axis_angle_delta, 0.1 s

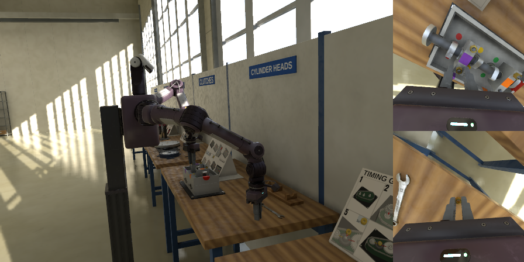R 466 -530 42, 0 0 -100, -79 -61 0, 12. L 351 100 152, 0 0 -100, 42 -91 0, 22. Base. Camera -65 -1566 579, 26 96 -13, 96 -27 -6

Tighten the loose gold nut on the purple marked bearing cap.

right position: 0.0 0.0 0.0; gripper: 0.0
left position: 0.0 -0.1 0.0; rotation: 0.02 0.01 1.00 1.1; gripper: 2.7
base: 0.0 0.0 0.0
